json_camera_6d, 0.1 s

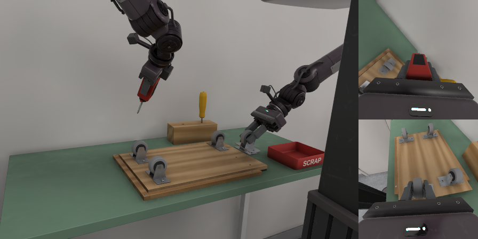R 222 60 934, -74 66 -10, -35 -25 90, 29. L -96 -105 890, -33 51 79, 41 -68 61, 42. Base. Camera 371, 4 -97 -25
{"right": {"position": [0.222, 0.060, 0.934], "rotation": [-0.571, -0.708, -0.416, -0.347, -0.251, 0.904], "gripper": 0.029}, "left": {"position": [-0.096, -0.105, 0.890], "rotation": [-0.848, -0.530, -0.015, 0.412, -0.677, 0.610], "gripper": 0.042}, "base": [0.000, 0.000, 0.000]}

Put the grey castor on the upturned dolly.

{"right": {"position": [0.217, 0.077, 0.918], "rotation": [-0.548, -0.692, -0.470, -0.435, -0.244, 0.867], "gripper": 0.000}, "left": {"position": [-0.096, -0.105, 0.889], "rotation": [-0.848, -0.530, -0.016, 0.412, -0.678, 0.608], "gripper": 0.032}, "base": [0.000, 0.000, 0.000]}
